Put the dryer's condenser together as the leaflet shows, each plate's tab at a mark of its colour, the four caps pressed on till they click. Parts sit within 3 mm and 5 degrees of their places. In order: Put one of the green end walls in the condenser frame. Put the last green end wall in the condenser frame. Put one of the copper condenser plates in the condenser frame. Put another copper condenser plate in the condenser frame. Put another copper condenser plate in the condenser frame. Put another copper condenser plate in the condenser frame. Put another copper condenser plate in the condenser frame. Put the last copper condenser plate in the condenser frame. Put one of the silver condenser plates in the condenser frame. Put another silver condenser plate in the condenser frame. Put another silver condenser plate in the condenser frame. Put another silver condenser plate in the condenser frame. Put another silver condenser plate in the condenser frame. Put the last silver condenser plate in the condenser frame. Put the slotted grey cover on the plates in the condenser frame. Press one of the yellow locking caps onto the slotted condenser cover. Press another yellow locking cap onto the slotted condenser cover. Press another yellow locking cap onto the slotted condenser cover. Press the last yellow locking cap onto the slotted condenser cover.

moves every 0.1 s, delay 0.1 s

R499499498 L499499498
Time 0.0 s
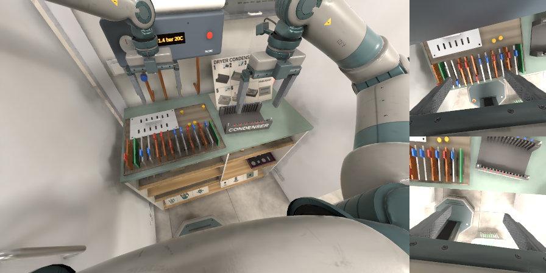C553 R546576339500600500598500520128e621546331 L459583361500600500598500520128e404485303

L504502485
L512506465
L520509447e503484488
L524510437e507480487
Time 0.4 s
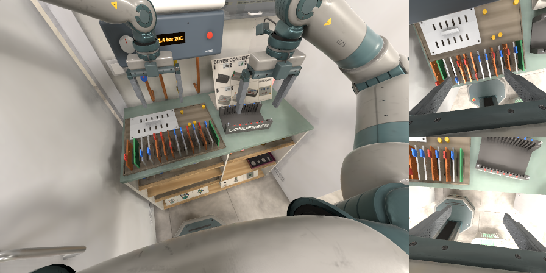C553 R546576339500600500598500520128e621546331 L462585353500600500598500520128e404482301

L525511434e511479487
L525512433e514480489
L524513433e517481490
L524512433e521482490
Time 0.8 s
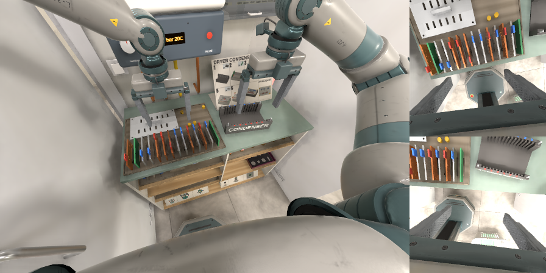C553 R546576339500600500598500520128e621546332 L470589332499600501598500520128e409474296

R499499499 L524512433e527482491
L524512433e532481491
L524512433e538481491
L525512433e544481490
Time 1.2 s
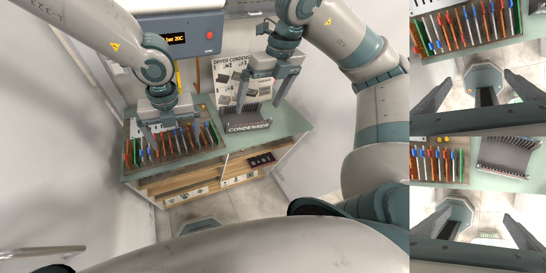C553 R546576339500600500598500520128e621546332 L478593310500600501598500520128e420467292

L524512433e551481488
L524512433e558482485
L519510446
L511506466
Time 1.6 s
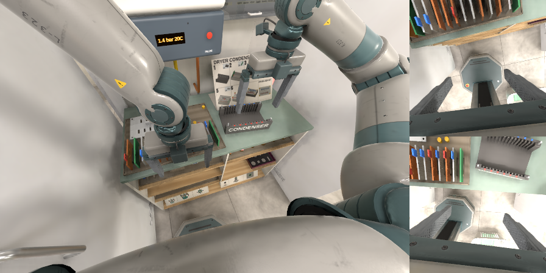C553 R546576340500600500598500520128e621546332 L486597289499600501598501520128e439459286

hold
hold
hold
L500500499
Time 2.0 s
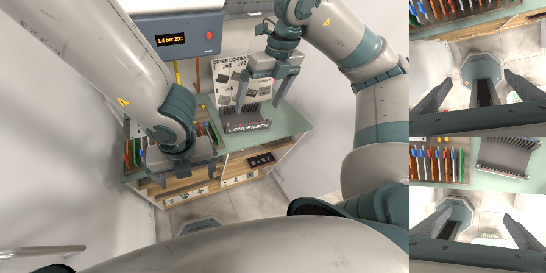C553 R545576340500600500598500520128e620546332 L487598286500600500598500520128e441459285

B500500502
B500501512
B501502530
B501503546
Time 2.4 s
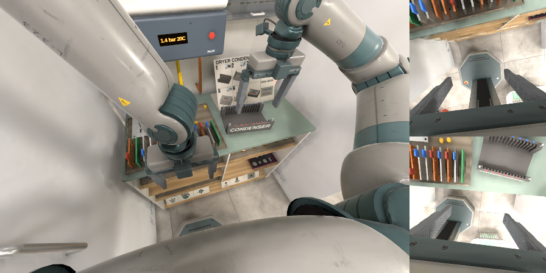C553 R545576340499600500598501520128e621546330 L487598286499600500598501520128e441459286

B501504555
B501504555
B501504547
B500502532
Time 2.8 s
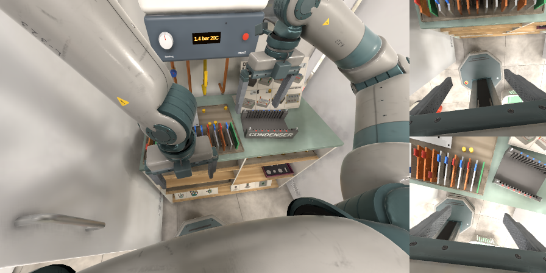C553 R546576340500600500598500520128e623546329 L487598286500600500598500520128e443459286

hold
hold
hold
hold
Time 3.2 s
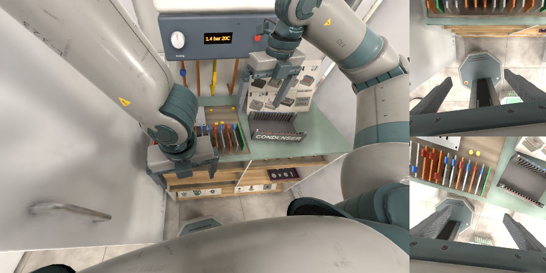C553 R546576340500600500598500520128e620546332 L487598286500600500598500520128e441459285

hold
hold
hold
hold
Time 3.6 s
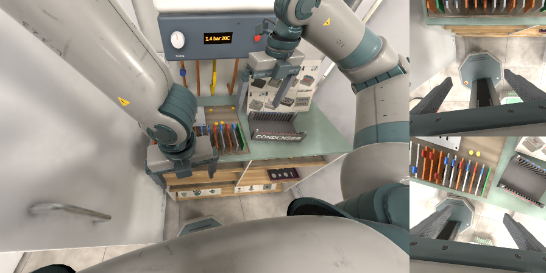C553 R546576340500600500598500520128e621546332 L487598286500600500598500520128e441459285

hold
hold
hold
R495501499500500500460
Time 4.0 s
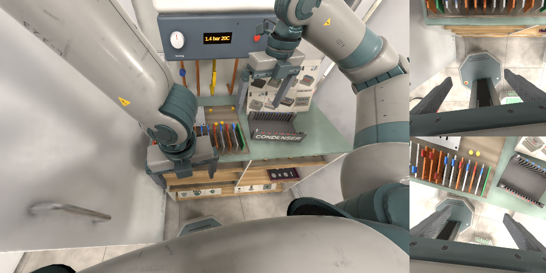C553 R546576340500600500598500520128e620546332 L487598286500600500598500520128e441459285

R476510501500501500460e488490508
R454520504500501500460e474479517
R437528506500502500460e461468523
R430532507501503500460e450476527
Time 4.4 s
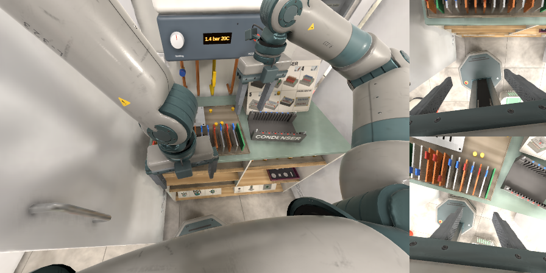C553 R537581341500600499598500519058e617544334 L487598286500600500598500520128e441459285

R428533508501503500476e442491529
R428533507501503501500e436507529
R428533507501503501500e434514527 Le499501502
R427534507501503501500e432518523
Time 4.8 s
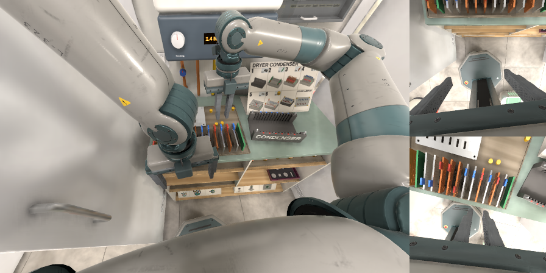C553 R511593345501600499599499516023e594540346 L487599286500600500598500520128e442459285

R426534507501503501500e431519519
R426533507501504501500
R426533507501504501500
R426534507
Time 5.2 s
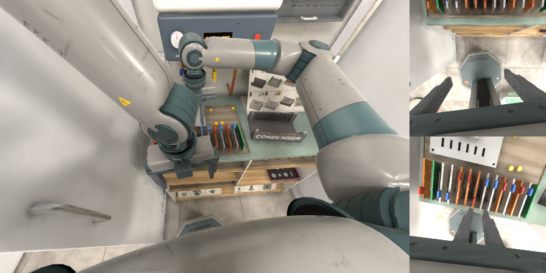C553 R488604348501600500599499512023e571545352 L487598286500600500598500520128e442459285

R427534507501503501500
R427534507501503501500
R428534507501503501500
R431534506501503501500
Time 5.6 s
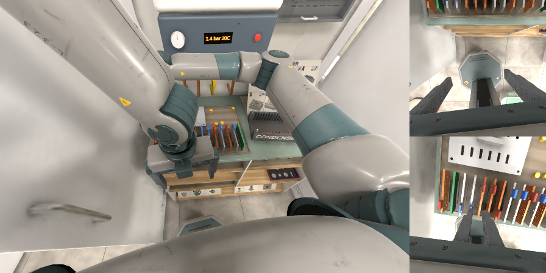C553 R464615351501600499600499508023e548552353 L487598286500600500598500520128e442459285

R442536505
R455536504
R473526502
R487514501
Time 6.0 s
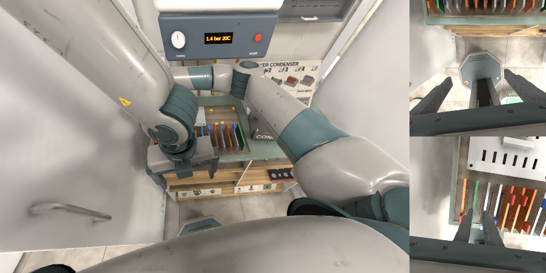C553 R449626353501600499600499507023e535557351 L487598285500600500598500520128e443459285

hold
hold
hold
hold
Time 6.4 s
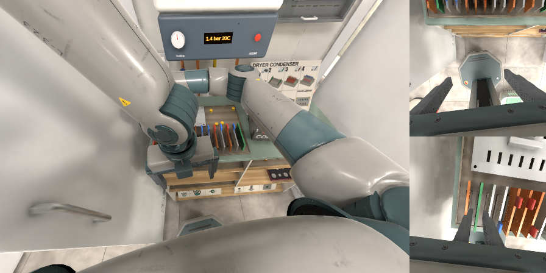C553 R447628353500600500600500507023e531559350 L487598285500600500598500520128e442459285

hold
hold
R500498498
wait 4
R501513499
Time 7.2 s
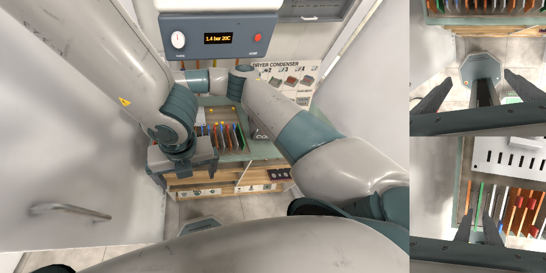C553 R447628353500600500600500507023e531559350 L487598286500600500598500520128e442459285

R502526499
R502533499
R502531500
R501526499
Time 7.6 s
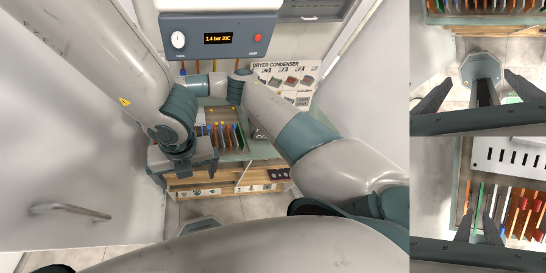C553 R447636353500600500600500507023e532564349 L487598286500600500598500520128e442459285

R501520499
R500512499
hold
hold
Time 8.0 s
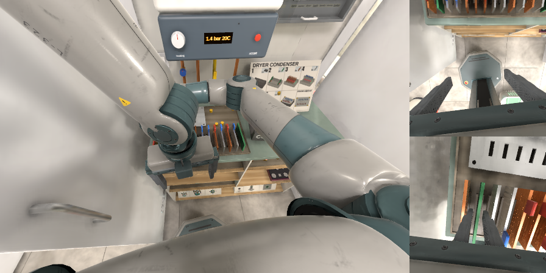C553 R447642353500600500600500507023e532567348 L487598285500600500598500520128e442459285

hold
R501499499500500500476
hold
hold
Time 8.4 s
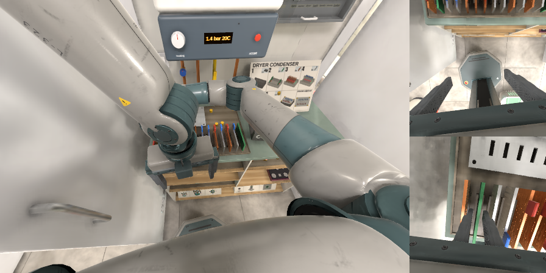C553 R447643353500600500600500507006e532567348 L487598286500600500598500520128e442459285

R500499499
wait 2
R500483499
R500466499
R500444500
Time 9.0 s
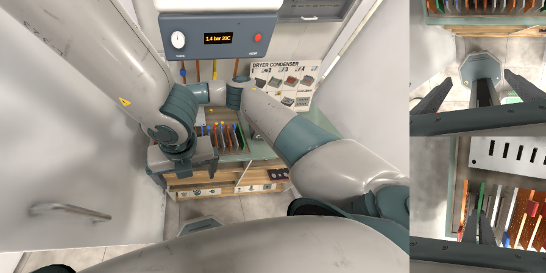C553 R447640353500600500600500507006e532565349 L487598285500600500598500520128e442459285

R503433499
R518432501
R536442504500501500500
R557462508
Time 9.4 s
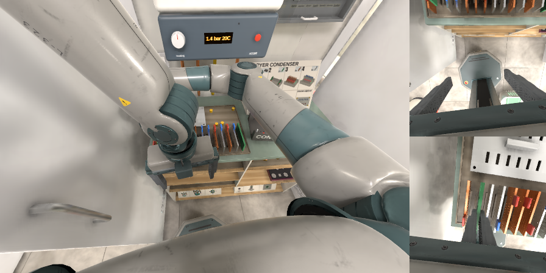C553 R450620354500600501600500507006e537553352 L487598285500600500598500520128e442459285

R572480510500502500500
R581493511
R584498511500502499500
R584500511501502499500
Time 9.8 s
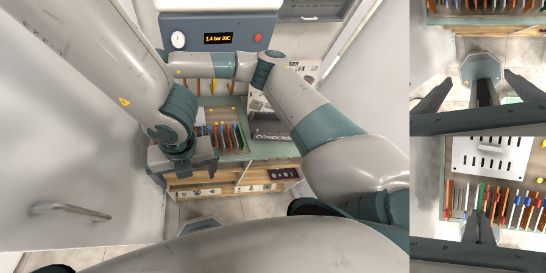C553 R473613357499600501600501505006e561550353 L487598285500600500598500520128e442459285

R584500510
R584500510501502499500
R584500511
R583500511501502500500
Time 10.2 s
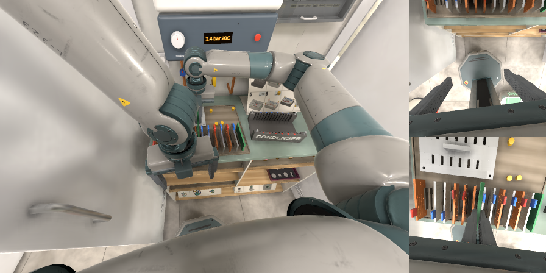C553 R497613360499600503600500503006e581550350 L487598285500600500598500520128e442459285

R583500511501503500500
R583499510
R583499510501503499500
R582499510e565495459
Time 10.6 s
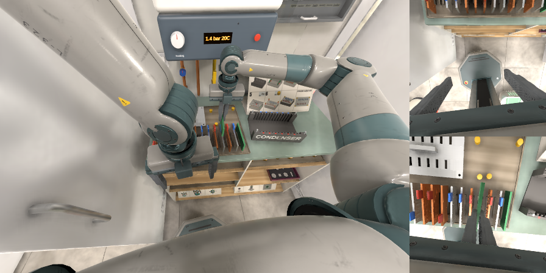C553 R528613364499600504600501500006e613551337 L487598286500600500598500520128e441459285

R582499511501502499500
R582499511501503499500
R582498511
R582498511502503499500
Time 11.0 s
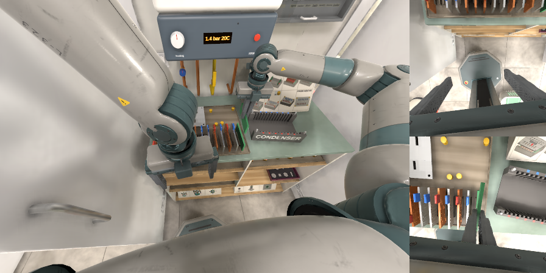C553 R555613367499600505600501497006e632550322 L487598286500600500598500520128e441459285

R582498511
R583499511502502499500
R583499511501502499500
R583499511502502499500
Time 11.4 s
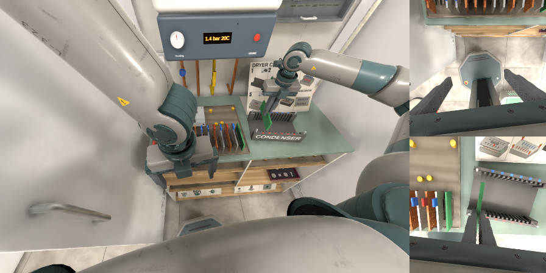C553 R583613371500600506600501495006e645549306 L487598286500600500598500520128e441459285

R582498511502502499500
R581499510502502499500
R578501510501502499500
R567510509
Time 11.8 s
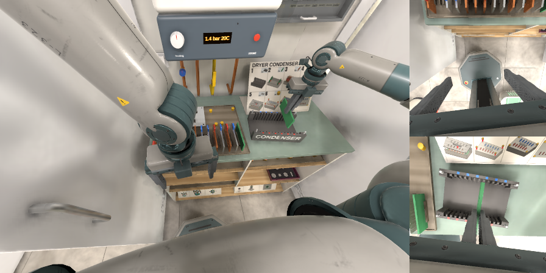C553 R607613374500600507600501493006e650549296 L487598286500600500598500520128e441459285

R553517507501501499500
R533516503
R516509501
hold
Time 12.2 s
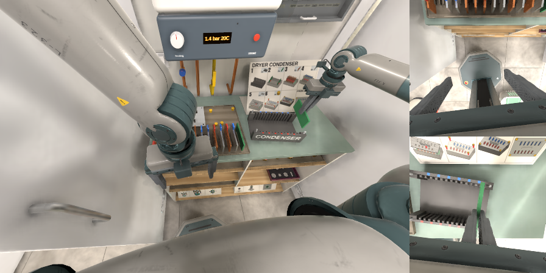C553 R627618377500600508600500492006e653549290 L486598286500600500598500520128e440459285

hold
hold
hold
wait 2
R498498499
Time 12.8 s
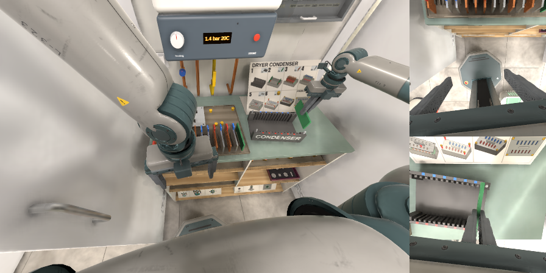C553 R628619377501600508600500492006e653549290 L487598286500600500598500520128e441459285

hold
hold
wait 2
R498508498e500499502
R498517498e499500502
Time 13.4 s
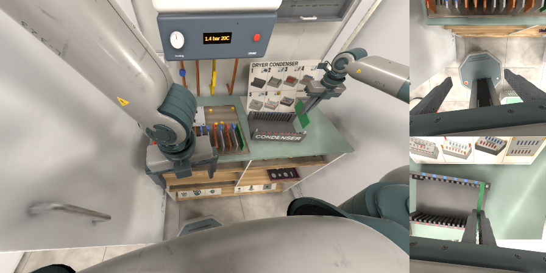C553 R627619377501600508600500492006e653549290 L487598286500600500598500520128e441459285

R498523498
R499521498
R499516496
R499511494499500501500
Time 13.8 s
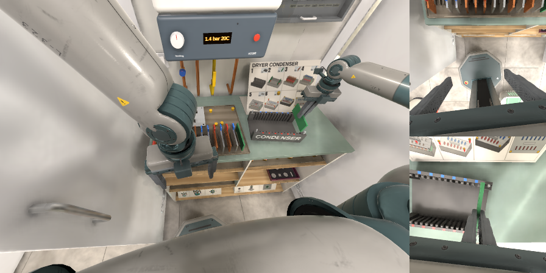C553 R627626377501600508600500492006e653549291 L487598286500600500598500520128e441459285

R499513496496500501500
R499519499493501501500
R499528501493500500500
R498534501495500500500
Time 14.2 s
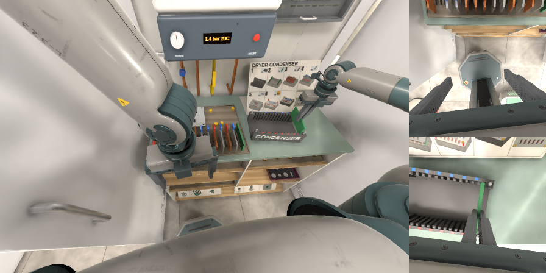C553 R627631376500600505600501492006e652551293 L487598286500600500598500520128e441459285

R499531500
R499522499
R499512499
hold
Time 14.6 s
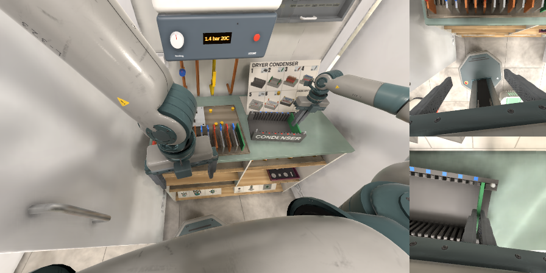C553 R627642376500600500600500492006e650554296 L487598286500600500598500520128e441459285

hold
hold
hold
R499499499500500500518
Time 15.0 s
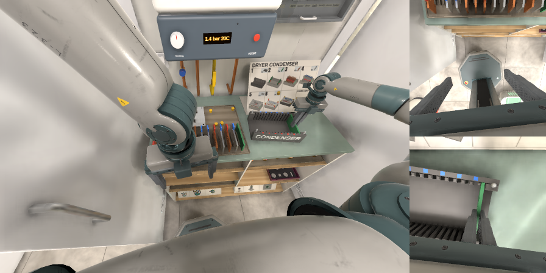C553 R627643376500600500600500492006e650554297 L487598286500600500598500520128e441459285

hold
hold
hold
R499495498
R499480499
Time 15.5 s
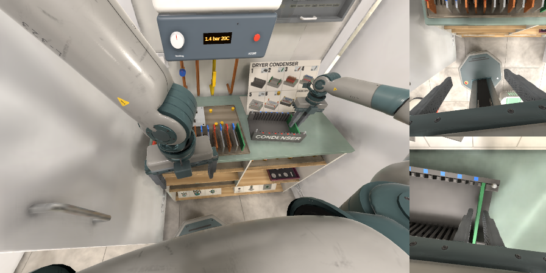C553 R627643376500600500600500492024e650554297 L487598286500600500598500520128e441459285

R498462499
R493449498
R484447495
R464460490501499500500
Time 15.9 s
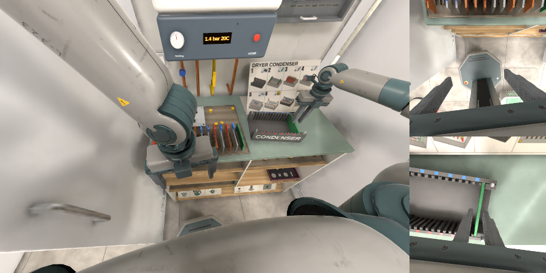C553 R625629376500600500600500492024e651551295 L487598286500600500598500520128e441459285

R443477486503497500500
R427489483504496500500e495498510
R419496481504495500500e490499518
R417497480504495500500
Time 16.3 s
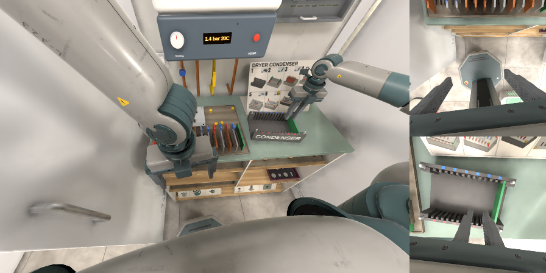C553 R604623372500600504600500495024e650550298 L487598286500600500598500520128e441459285

R416498480504494500500
R416498480505494501500
R416499480505494501500
R417499480504495501500
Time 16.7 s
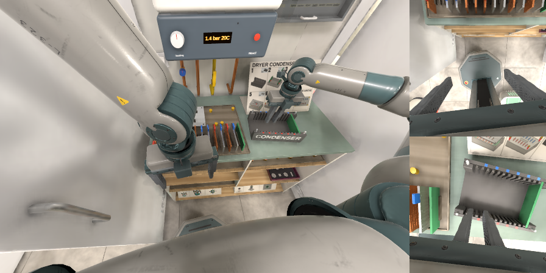C553 R580623367501600509600499501024e645551305 L487598286500600500598500520128e441459285

R419501481504496501500
R429508483503497501500e463509540
R443515486502497501500
R464514490
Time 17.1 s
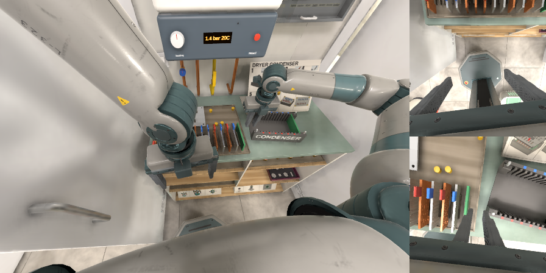C553 R555625362500599514600499505024e635554319 L487598286500600500598500520128e441459285

hold
R493502497
hold
hold
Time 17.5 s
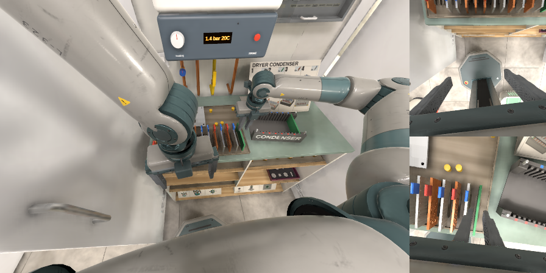C553 R549628361499599514600500507024e629556324 L487598286500600500598500520128e441459285

hold
R499512499
R500524499
R500531498
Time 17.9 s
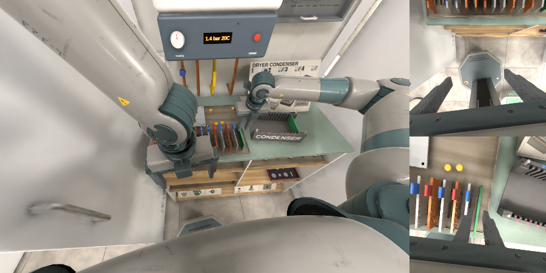C553 R548631361499599514600500507024e629558324 L487598286500600500598500520128e441459285

R500530498
R499524498
R499519499
R499511499
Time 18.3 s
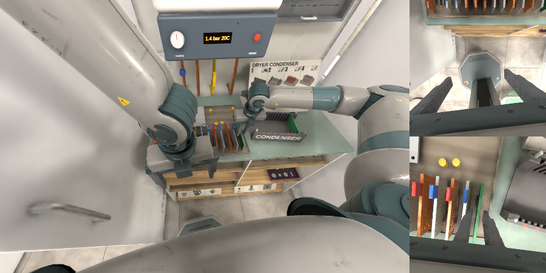C553 R548640361499599514600500507024e628562324 L487598286500600500598500520128e441459285

hold
hold
hold
R500499498500500500476
hold
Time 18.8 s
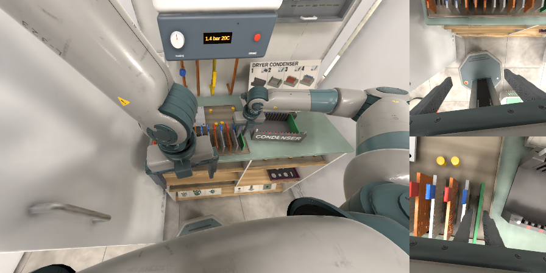C553 R548642361499599514600500507024e628563324 L487598286500600500598500520128e441459285

hold
R499499499
hold
hold
R499484499
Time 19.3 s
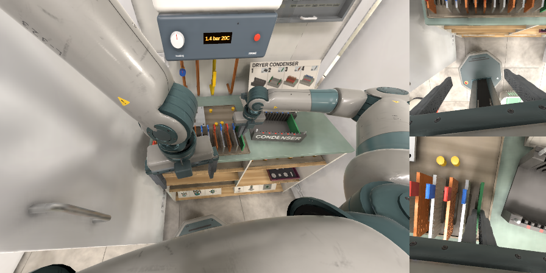C553 R548642361499599514600500507006e628563324 L487598286500600500598500520128e441459285

R499467499
R499449499
R501440500
R506437504e503471500
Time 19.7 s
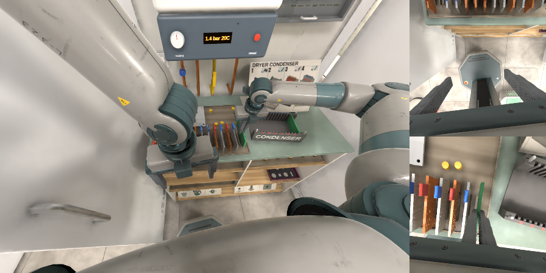C553 R548629361499599514600500507006e629557324 L487598286500600500598500520128e441459285

R514441510501502499500e508470496
R527457521502505500500
R541475531504508500500
R550489538505510500500
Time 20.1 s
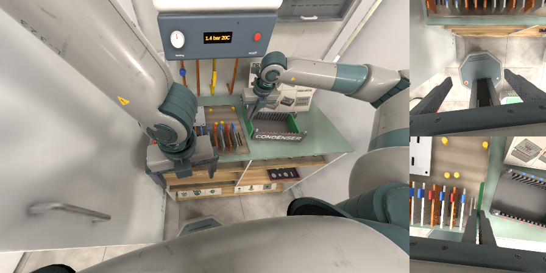C553 R556613367499599516600500503006e634549320 L487598286500600500598500520128e441459285

R553498540506510499500
R547509536505508499500
R538517529504506499500
R524516518
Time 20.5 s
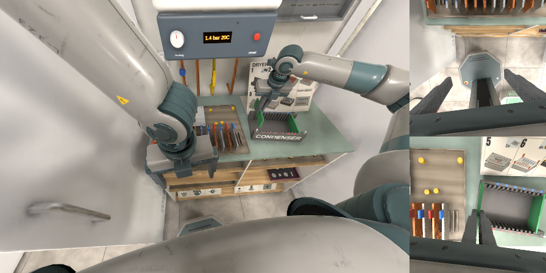C553 R572615379501598521600500493006e639550314 L487598286500600500598500520128e440459285

R512509509
hold
hold
hold
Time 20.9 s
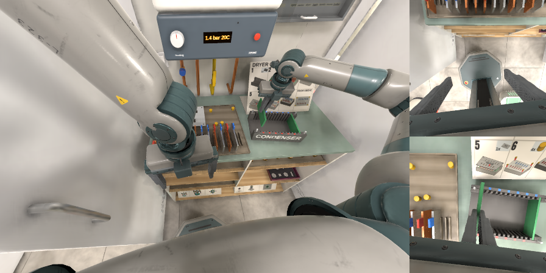C553 R576617381502598522600500491006e640551313 L487598286500600500598500520128e440459285

R499510498
R500520498
R500525497
R499522498
R499516496
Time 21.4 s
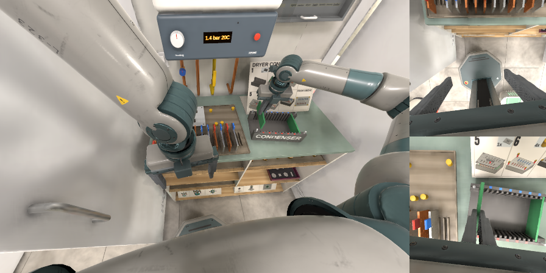C553 R576624381502598522600500491006e640553313 L487598286500600500598500520128e440459285

R498511495499500500500
R499513496496500500500
R499519499493500501500e491502510
R500528501493500501500e490508510
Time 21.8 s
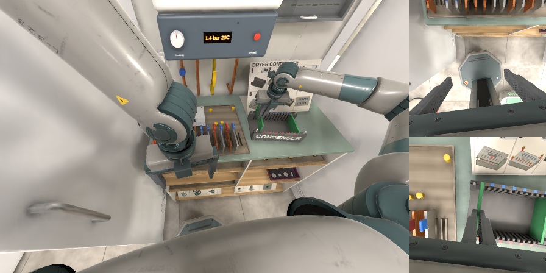C553 R576629380502598520600500491006e639555314 L487598286500600500598500520128e440459285

R499534500e491511508
R499531499
R499523499
R499512499
